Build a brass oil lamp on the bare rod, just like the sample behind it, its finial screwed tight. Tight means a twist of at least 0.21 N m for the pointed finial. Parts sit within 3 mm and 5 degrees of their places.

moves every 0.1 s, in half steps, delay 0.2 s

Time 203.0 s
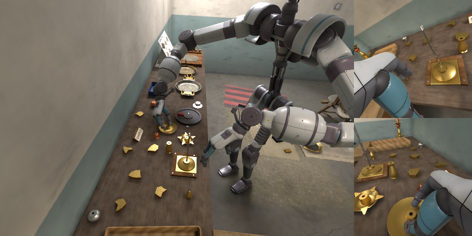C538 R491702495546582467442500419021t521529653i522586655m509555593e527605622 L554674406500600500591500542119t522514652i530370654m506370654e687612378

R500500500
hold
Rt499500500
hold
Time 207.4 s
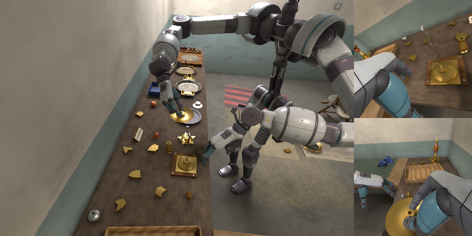C538 R510638440555582485474500403009t525535653i526574655m509556578e513574582 L554674406500600500591500542119t522514652i530370654m506370654e687611378

R529510420e508512422
R522514442498500501500e509510443
R515518465
R505514482
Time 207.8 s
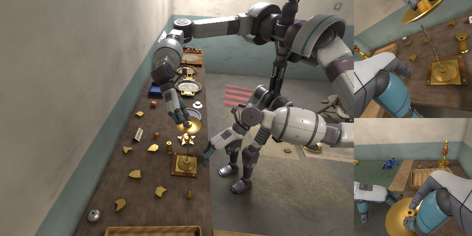C538 R517640422556582487478500403009t525535653i526574655m509556578e514576564 L554674405500600500591500542119t522514652i530370654m506370654e687611378

R501504493
hold
hold
hold
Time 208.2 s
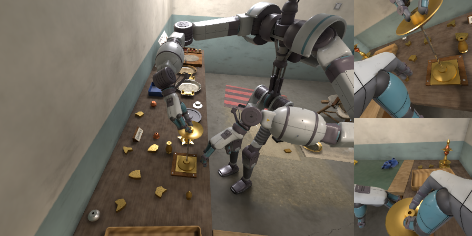C538 R518642420556582487477500403009t525535653i526574655m509556578e515577561 L554674406500600500591500542119t522514652i530370654m506370654e687611378

hold
R496500502496500500500
R496502502492500502500
R497506503492500502500
R498504501492500502500
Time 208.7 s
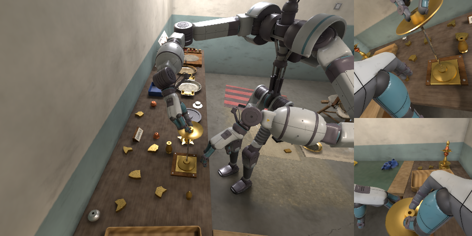C538 R517642420555582484477497403009t525535653i526574655m509556578e515579563 L554674406500600500591500542119t522514652i530370654m506370654e687611378

R500506500492500502500
R502506499494500501500
R501508502
R501510502
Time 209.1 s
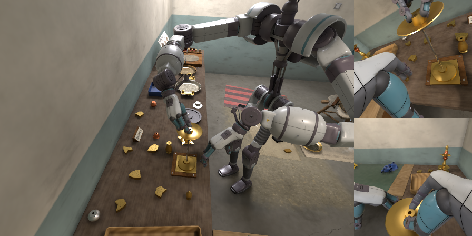C538 R517644420554582480477491403009t525535653i526574655m509556578e515583565 L554674406500600500591500542119t522514652i530370654m506370654e687611378

R500510500
R500508500
R500506500
R500506500
